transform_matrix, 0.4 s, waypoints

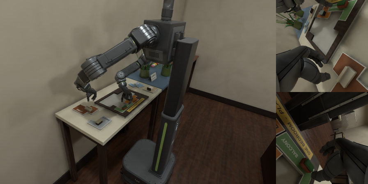R 218 140 82, -8 43 -90, -100 -1 9, 50, tips 12 8 104, 20 71 105, 6 71 105, -8 34 55, -18 33 50. L 434 285 90, 30 4 -95, 13 99 9, 25, tips 13 -22 105, 21 -60 107, 6 -59 106, -8 -34 55, -18 -33 49. Base. Camera -329 949 712, 43 -77 -48, -85 -52 8
right matrix: -0.029 -0.996 -0.083 0.218 -0.901 -0.010 0.434 0.140 -0.433 0.088 -0.897 0.082; gripper: 0.050; thumb: 0.012 0.008 0.104; index: 0.020 0.071 0.105; middle: 0.006 0.071 0.105; ring: -0.008 0.034 0.055; little: -0.018 0.033 0.050
left matrix: -0.945 0.133 0.299 0.434 0.153 0.987 0.044 0.285 -0.289 0.088 -0.953 0.090; gripper: 0.025; thumb: 0.013 -0.022 0.105; index: 0.021 -0.060 0.107; middle: 0.006 -0.059 0.106; ring: -0.008 -0.034 0.055; little: -0.018 -0.033 0.049
base: 0.000 0.000 0.000

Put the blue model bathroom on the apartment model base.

right matrix: -0.420 -0.906 -0.054 0.236 -0.859 0.378 0.346 0.093 -0.294 0.192 -0.937 0.092; gripper: 0.051; index: 0.021 0.071 0.105
left matrix: -0.947 0.089 0.309 0.437 0.112 0.992 0.056 0.292 -0.302 0.088 -0.949 0.082; gripper: 0.051; thumb: 0.013 -0.008 0.105; index: 0.020 -0.071 0.105; middle: 0.005 -0.072 0.106; ring: -0.009 -0.034 0.055; little: -0.018 -0.033 0.050
base: 0.000 0.000 -0.001
